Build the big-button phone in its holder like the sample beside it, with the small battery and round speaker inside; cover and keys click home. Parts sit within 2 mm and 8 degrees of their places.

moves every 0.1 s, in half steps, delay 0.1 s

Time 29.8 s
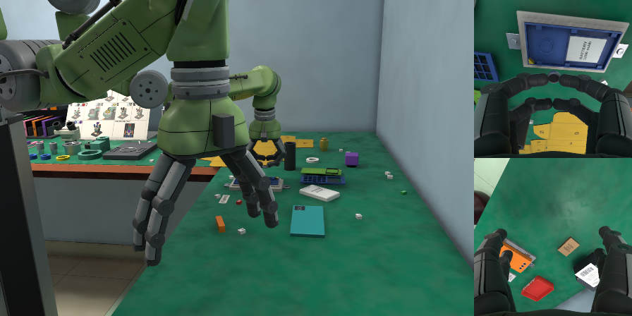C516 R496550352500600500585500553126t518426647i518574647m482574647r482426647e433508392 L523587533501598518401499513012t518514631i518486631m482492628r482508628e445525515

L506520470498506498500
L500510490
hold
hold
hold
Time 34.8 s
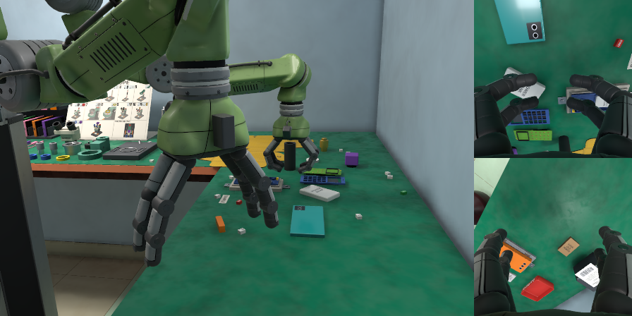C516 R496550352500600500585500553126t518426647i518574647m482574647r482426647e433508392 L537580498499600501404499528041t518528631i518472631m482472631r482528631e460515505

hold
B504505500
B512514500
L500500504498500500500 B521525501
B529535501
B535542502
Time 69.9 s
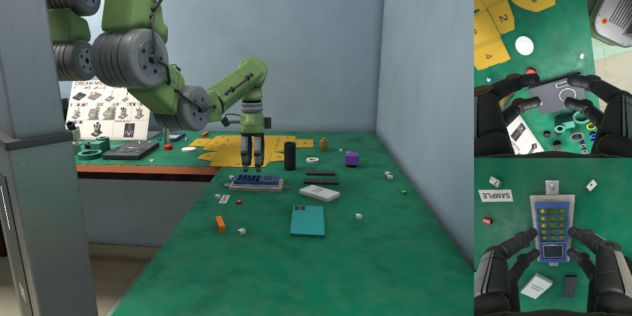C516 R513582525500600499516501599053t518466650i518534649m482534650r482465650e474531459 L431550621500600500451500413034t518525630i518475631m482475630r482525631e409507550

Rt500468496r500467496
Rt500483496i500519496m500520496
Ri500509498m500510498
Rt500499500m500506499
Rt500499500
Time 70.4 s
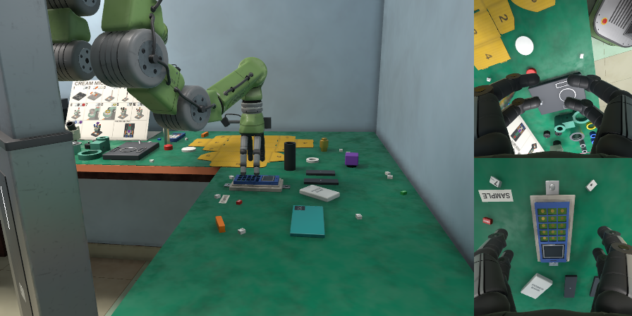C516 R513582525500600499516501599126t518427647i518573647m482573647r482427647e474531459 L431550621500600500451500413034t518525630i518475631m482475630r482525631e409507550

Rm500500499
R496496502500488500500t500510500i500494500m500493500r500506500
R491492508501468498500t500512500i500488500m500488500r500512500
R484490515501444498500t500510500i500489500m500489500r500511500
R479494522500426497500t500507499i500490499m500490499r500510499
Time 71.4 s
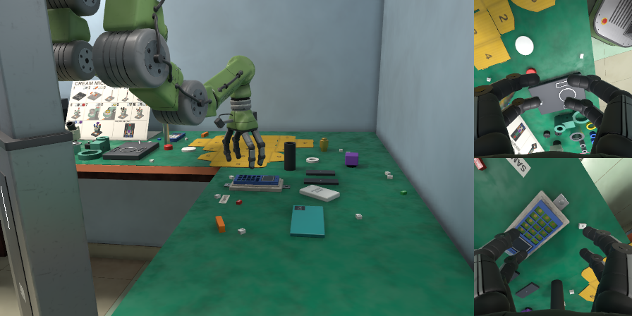C516 R506581533503600502432501574086t518446647i518548647m482548646r482453646e473528462 L431550621500600500451500413034t518525630i518475631m482475630r482525631e409507550

R478504526504416498500t500508500i500487487m500487486r500512486
R476504525504416498500t500508497i500488487m500489488r500511489
R476506525503416500500t500509493i500490491m500490492r500511493e501486511 Le502502501
R478506526504416501500t500509489i500490496m500490497r500510497
R478506526504414501500t500512487i500490499m500490499r500510499
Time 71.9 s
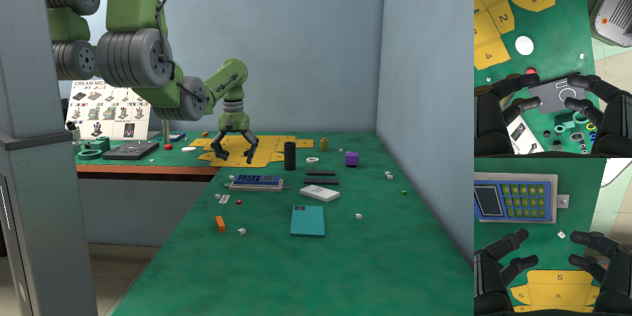C516 R500583541501600506400500505052t518460642i518529631m482528631r482472631e472527465 L431550621500600500451500413034t518525630i518475631m482475630r482525631e409508550

R479510522504420501500t500511491i500488500m500488500r500512500
R483510520504430501500t500508495i500493500m500495500r500505500
R486510517502446501500t500506499i500495500m500495500r500505500
R488510511502460501500t500505500i500496500m500496500r500503500
R492508506503476500500t500507500i500497500m500497500
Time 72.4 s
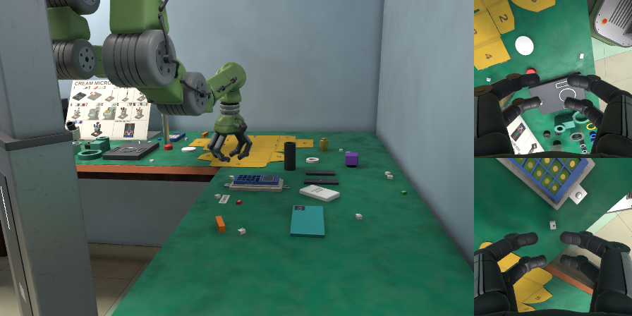C516 R495585547495600507416500445026t518475631i518517631m482517631r482483631e473525469 L431550621500600500451500413034t518525630i518475631m482475630r482525631e409508550

Rt500507500
R500500497500498500500t500506500
Rt500505500
R501498498t500501499i500497499m500497499r500503499
R501512498t500502500i500501500m500499500r500501500
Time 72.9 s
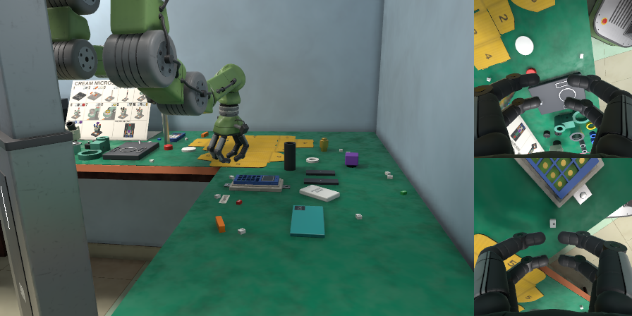C516 R494587548495600507421500439014t518484631i518514631m482515631r482486631e473525470 L431550621500600500451500413034t518525630i518475631m482475630r482525631e409508550

R498536499i500501500
R497546497502502501500m500501500r500499500
R497542497t500501500
R498532499501502498500
R498526499
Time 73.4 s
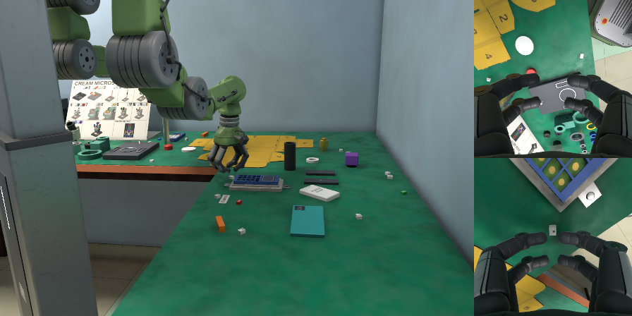C516 R494596548494600507420500440013t518485631i518515631m482514630r482486630e473527470 L431550621500600500451500413034t518525630i518475631m482475630r482525631e409508550

R498516499
R500506497
hold
hold
Rt500501500i500499500
Rt500505500i500495500m500495500r500505500
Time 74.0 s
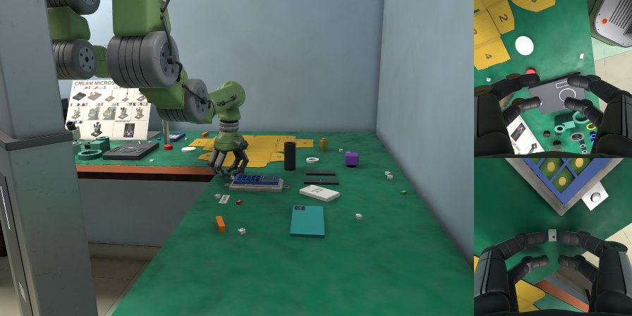C516 R494599548495600507420500440013t518486631i518515631m482514630r482486630e473528470 L431550621500600500451500413034t518525630i518475631m482475630r482525631e409508550

hold
Rt500504500i500495500m500495500r500505500
Rt500504500i500495500m500495500r500505500
Rt500499499i500500499m500495500r500505500
Rt500500499i500498499m500499500r500501500
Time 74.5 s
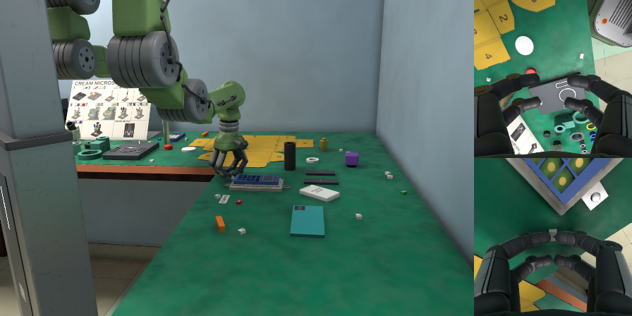C516 R494598548495600507420500440005t518490632i518511632m482508631r482492631e473528470 L431550621500600500451500413034t518525630i518475631m482475630r482525631e409508550

Rt500502498i500495497m500498498r500502498
Rt500504498i500494497m500496497r500504497
R498494499
R498488499i500493497
R501470496502490501500
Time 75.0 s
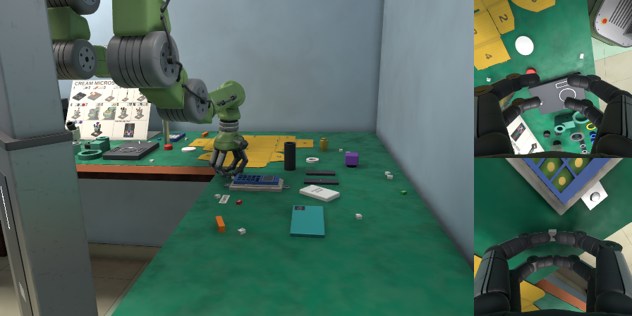C516 R494598548495600507420500440005t518490631i518510631m482506630r482494630e473528470 L431550621500600500451500413034t518525630i518475631m482475630r482525631e409508550

R503450490502476501500
R507444482500454500500
R510452477498432499500
R511464472500420500500
R512476471500416500500
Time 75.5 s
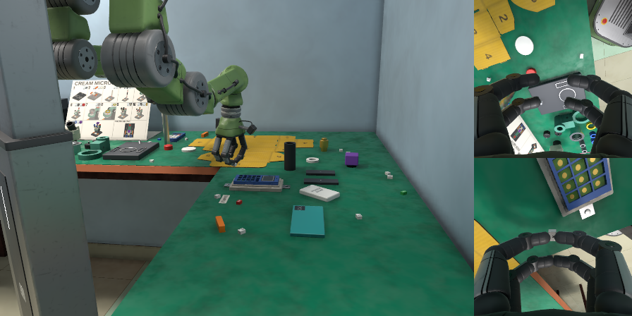C516 R495587544493600505449501414005t518489631i518510631m482506630r482494630e473524469 L431550621500600500451500413034t518525630i518475631m482475630r482525631e409508550

R513484472500414500500
R511488472498414499500
R511492472498414499500
R512496471500414500500
R512498471500414500500
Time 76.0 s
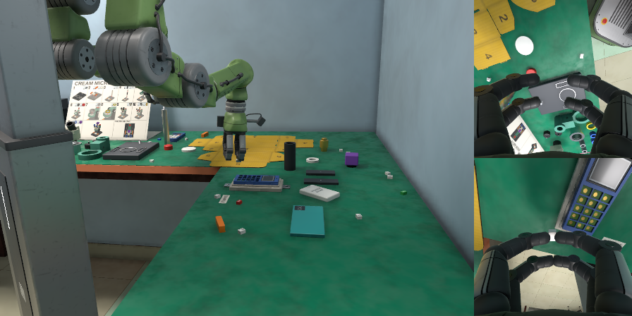C516 R498583537492600498524500403005t518489631i518510631m482506630r482494630e474520467 L431550621500600500451500413034t518525630i518475631m482475630r482525631e409508550

R510502469500416500500
R511506472500416500500
R511510472500414500500
R509510474500420500500
R508514475498430499500
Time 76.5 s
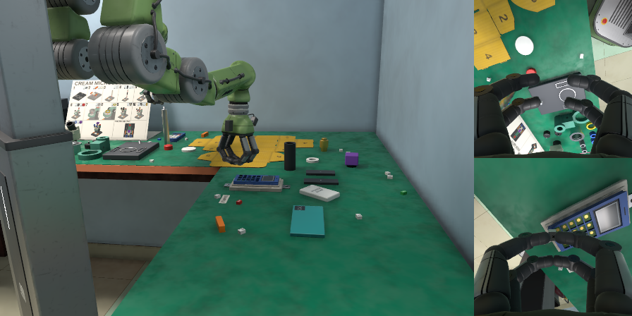C516 R501585530495600493585501447005t518489631i518510631m482506630r482494630e473517464 L431550621500600500451500413034t518525630i518475631m482475630r482525631e409508550

R507518480501446498500
R505522485501460498500
R503516490500476500500
hold
hold
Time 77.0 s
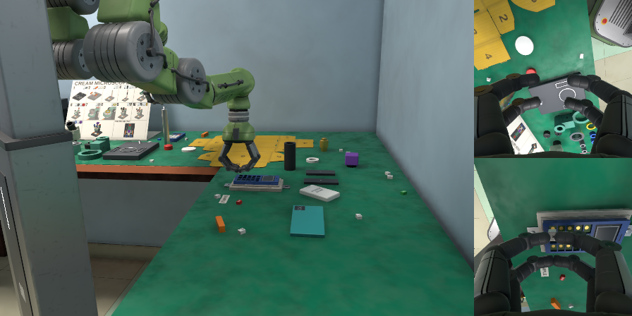C516 R503589526498600491599500483005t518489631i518510631m482506630r482494630e472517462 L431550621500600500451500413034t518525630i518475631m482475630r482525631e409508550

R498500499
R498504499500500500500
R501508498
R501508498
R500508497
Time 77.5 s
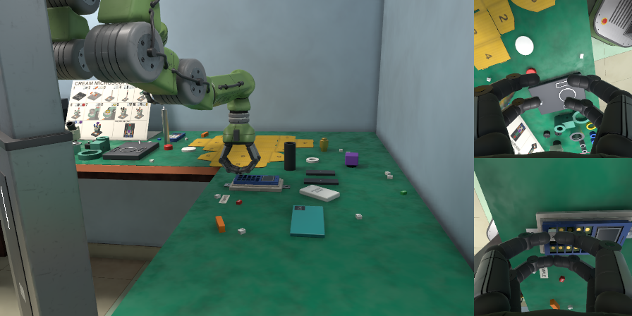C516 R503591526498600491599500483005t518489631i518510631m482506630r482494630e473517462 L431550621500600500451500413034t518525630i518475631m482475630r482525631e409508550

R500508497
R500508497
R500506497
hold
hold
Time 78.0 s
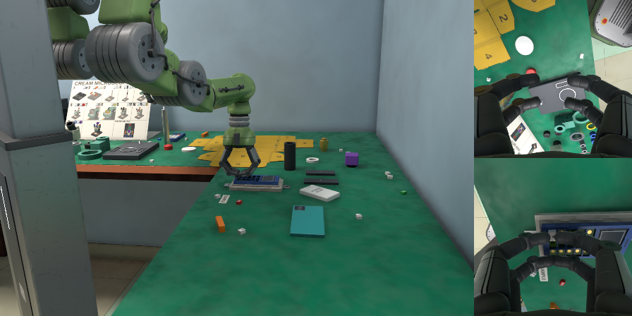C516 R503593526498600491599500483005t518489631i518510631m482506630r482494630e473518462 L431550621500600500451500413034t518525630i518475631m482475630r482525631e409508550

hold
Rt500502499i500497498m500498499r500502499
Rt500500499i500499500m500499500r500501500
Rt500499500i500501500m500501500r500499500
Rt500498500i500502500m500502500r500498500
Rt500497500i500503500m500503500r500497500
Rt500498500m500505500r500495500
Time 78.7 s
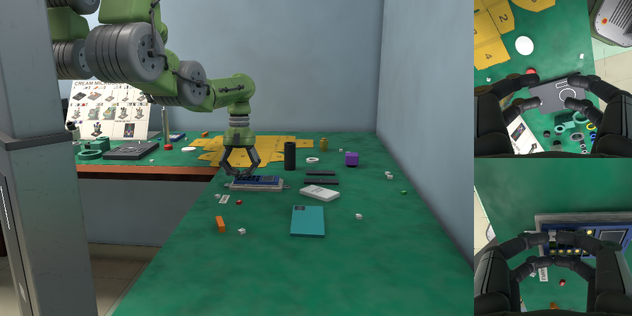C516 R503593526498600491599500483007t518488631i518511631m482508630r482492630e473518462 L431550621500600500451500413034t518525630i518475631m482475630r482525631e409508550

Ri500502499
Ri500501499
R500494500
R500486500
R512476492500504500500
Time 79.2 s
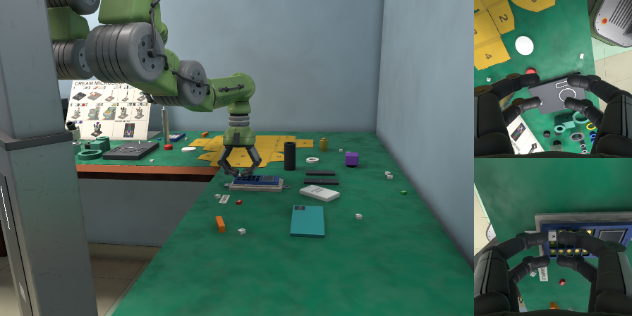C516 R503592527498600491599500483011t518486631i518513631m482512630r482488630e473518462 L431550621500600500451500413034t518525630i518475631m482475630r482525631e409508550

R533470480500514500500
R557466467500526500500e514498493
R583466452500538500500e521500491
R598468441500544500500
R600472435498548499500
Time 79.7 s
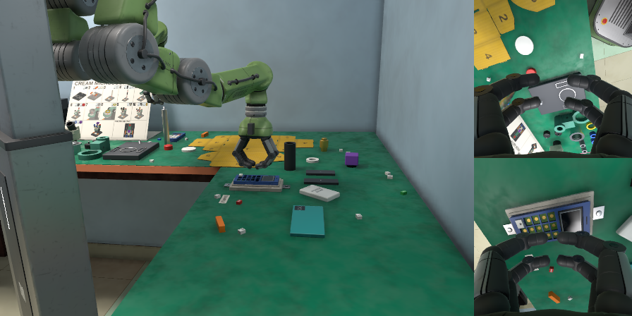C516 R517584519496600493593501462011t518486631i518513631m482512630r482488630e475517460 L431550621500600500451500413034t518525630i518475631m482475630r482525631e409508550

R595478429498550499500
R593480425500550500500
R592482420500550500500
R587486417498550499500
R583492413498550499500
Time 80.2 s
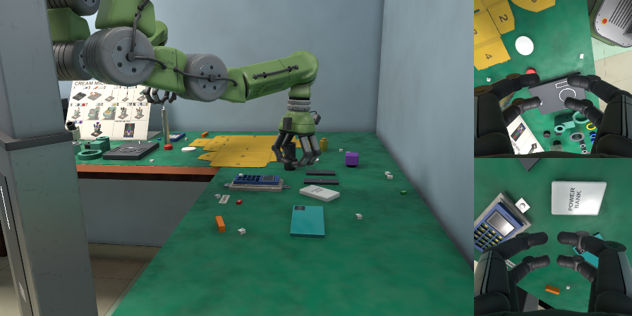C516 R542578500493600495567501425011t518486631i518513631m482513630r482488630e484515458 L431550621500600500451500413034t518525630i518475631m482475630r482525631e409508550

R581496409498548499500
R576500405498548499500
R570506402498548499500
R561516407498546499500
R550524419498538499500
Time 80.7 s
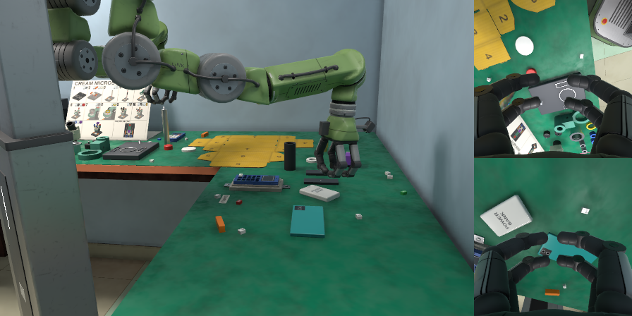C516 R562579476491600499527501404011t518486631i518513631m482513630r482488630e494515453 L431550621500600500451500413034t518525630i518475631m482475630r482525631e409508550

R535532441498528499500
R520536464498516499500
R507528482498508499500
R500512494
hold
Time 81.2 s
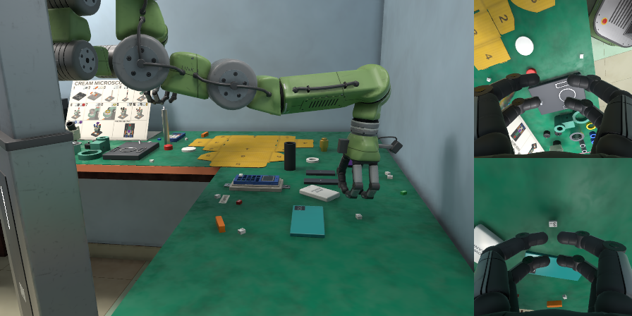C516 R569586465491600500509500400011t518486631i518513631m482513630r482488630e500518449 L431550621500600500451500413034t518525630i518475631m482475630r482525631e409508550

hold
hold
R496524499t500498499i500502500m500503500r500497500
R494546498i500503500r500496500
R494548498t500498500
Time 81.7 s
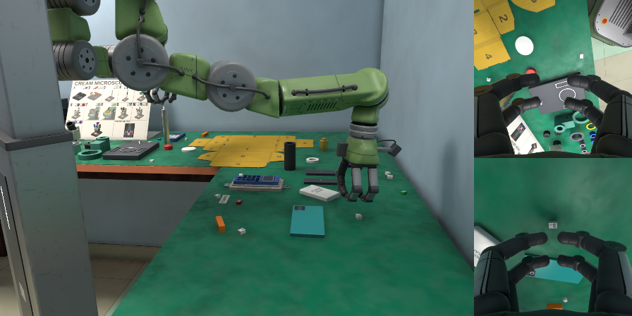C516 R569590465491600499509500400013t518485630i518514631m482514630r482486630e499519449 L431550621500600500451500413034t518525630i518475631m482475630r482525631e409508550

R496538499i500501500
R496530499501500498500
R496522499
R498512499
hold
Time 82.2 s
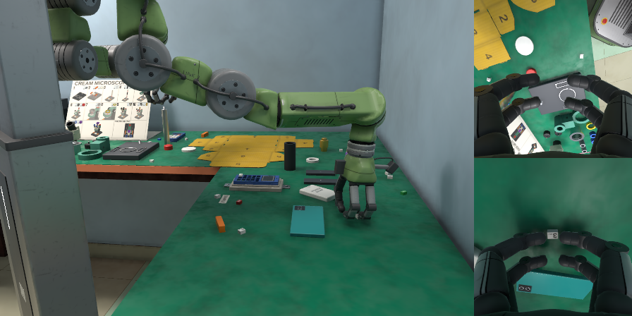C516 R568599465491600500509500400016t518484631i518516631m482515630r482484630e499523449 L431550621500600500451500413034t518525630i518475631m482475630r482525631e409508550

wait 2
Rt500506500i500495500m500495500r500505500
hold
Rt500505500i500495500
Rt500499500i500500499m500495500r500505500
Ri500500499m500495500r500505500
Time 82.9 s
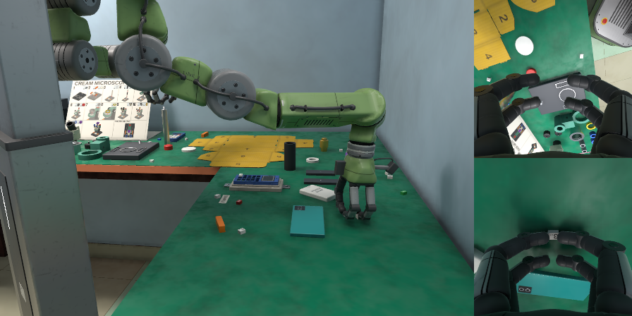C516 R568599465492600500509500400009t518488631i518513631m482511630r482488630e499523449 L431550621500600500451500413034t518525630i518475631m482475630r482525631e409508550

Rm500495500r500505500
Rt500499500m500496500r500505500
Rt500502499i500498499m500499499r500501499
Rt500505498i500494498m500496497r500504497
Rm500495497r500504497
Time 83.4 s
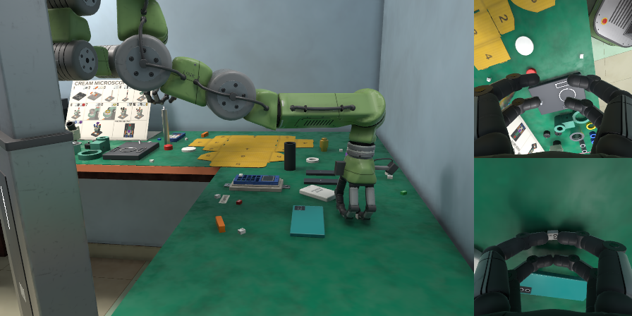C516 R568599465491600500509500400010t518487631i518513630m482507631r482493631e499523449 L431550621500600500451500413034t518525630i518475631m482475630r482525631e409508550

R498496499
R498488499i500494497
R497468503500506500500
R498444512500514500500
R494432532500534500500
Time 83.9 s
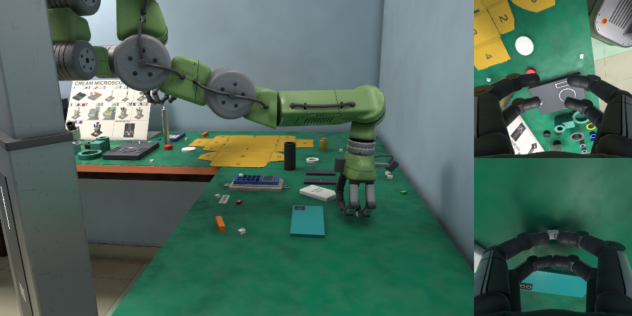C516 R568596465491600500507500400009t518488631i518513631m482506630r482493630e499522449 L431550621500600500451500413034t518525630i518475631m482475630r482525631e409508550

R490430558500562500500
R483444572499582502500
R482460577502590501500
R477476573502590501500
R474486567502590501500
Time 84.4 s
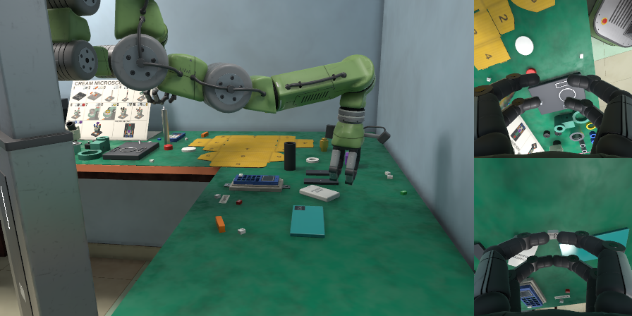C516 R565581480493600504453500412009t518488631i518513631m482506630r482493630e496520453 L431550621500600500451500413034t518525630i518475631m482475630r482525631e409508550

R468490565502590501500e480514514
R464494561500590500500e477512512
R461500558500590500500
R459504554502592501500
R454504550502590501500
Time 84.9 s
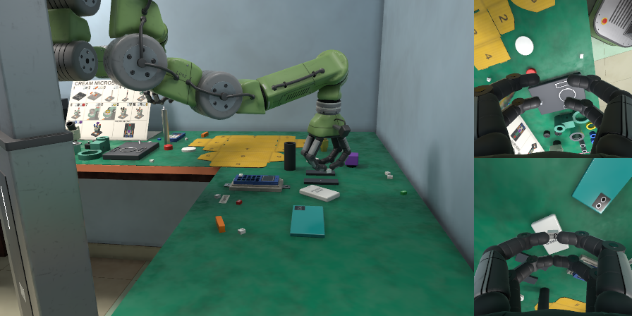C516 R557579497498600508403501474009t518488631i518513631m482506630r482493630e490525456 L431550621500600500451500413034t518525630i518475631m482475630r482525631e409508550

R450506547502590501500
R445510543502590501500
R442512540503592500500
R439512537501590498500
R435516534502590501500
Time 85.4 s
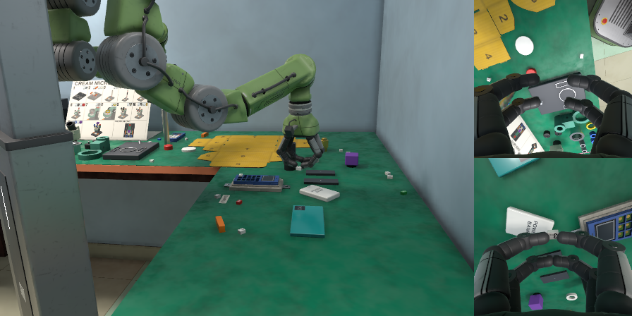C516 R544581510505600507416500554009t518488631i518513631m482506630r482493630e482531457 L431550621500600500451500413034t518525630i518475631m482475630r482525631e409508550

R431516528502590501500
R428518525502592501500
R429520521502586501500
R435520515502576501500
R444520510502560501500
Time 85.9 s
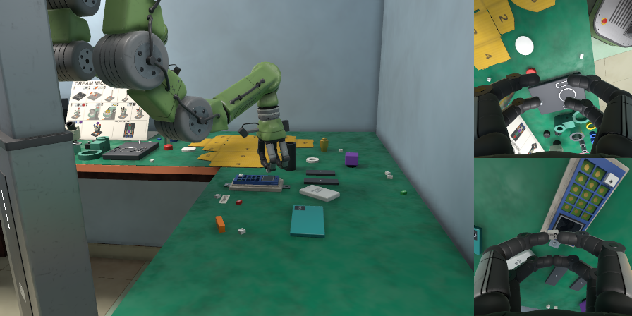C516 R526586518509600502481500598009t518488631i518513631m482506630r482493630e474536456 L431550621500600500451500413034t518525630i518475631m482475630r482525631e409508550

R458518506502544501500
R475512502502528501500
R489506501
hold
R501498498500500500500
